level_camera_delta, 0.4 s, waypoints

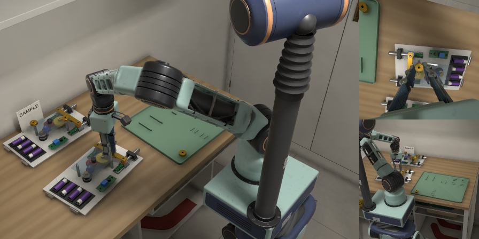R -232 977 1002, 0 100 0, -23 0 -97, 25. Base. Camera 1068, 0 64 77, 100 0 0

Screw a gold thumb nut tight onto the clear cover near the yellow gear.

R501497501501553500492 B500500500
